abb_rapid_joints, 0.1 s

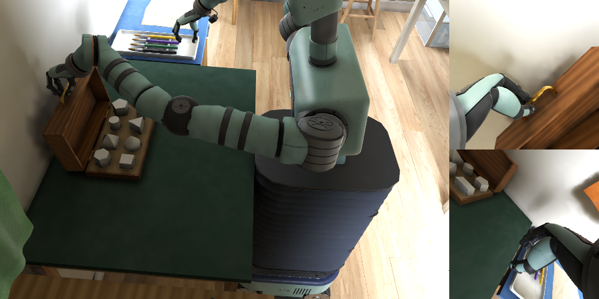R joints 130 112 -123 131 -127 59 -143, 452 -360 961, 0 1 -100, 100 -1 0, 36, tips 13 15 105, 18 63 105, 3 64 105. L joints 102 17 -57 38 67 -75 65, 754 7 1009, 18 0 -98, -98 2 -18, 3, tips 13 -27 104, 18 -42 105, 3 -44 105. Torso joints 187. Base. Camera 299 790 1728, -1 -65 -76, -100 -5 5
T_ROB_R: MoveAbsJ [129.6,111.6,-123.1,130.7,-126.6,59.4,-143.1], vmax, fine, tool0;
T_ROB_R: g_MoveTo 36.0;
T_ROB_R: Set_thumb [12.5,14.8,104.6];
T_ROB_R: Set_index [18.1,63.2,105.2];
T_ROB_R: Set_middle [3.0,63.5,105.2];
T_ROB_L: MoveAbsJ [102.3,16.9,-57.3,37.6,67.2,-75.2,65.4], vmax, fine, tool0;
T_ROB_L: g_MoveTo 2.9;
T_ROB_L: Set_thumb [12.7,-27.2,104.3];
T_ROB_L: Set_index [17.7,-41.7,105.2];
T_ROB_L: Set_middle [3.2,-43.5,104.6];
Set_torso [187.3];
Set_base [0.0,0.0,0.0];

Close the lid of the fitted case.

T_ROB_R: MoveAbsJ [129.6,111.7,-123.1,130.8,-126.7,59.4,-143.1], vmax, fine, tool0;
T_ROB_R: g_MoveTo 35.8;
T_ROB_R: Set_thumb [12.5,14.9,104.6];
T_ROB_R: Set_index [18.0,62.9,105.1];
T_ROB_R: Set_middle [3.0,63.2,105.3];
T_ROB_L: g_MoveTo 0.0;
T_ROB_L: Set_thumb [14.6,-44.0,98.7];
T_ROB_L: Set_index [16.7,-31.4,100.6];
T_ROB_L: Set_middle [4.2,-39.6,102.1];
Set_base [-0.1,0.0,0.0];
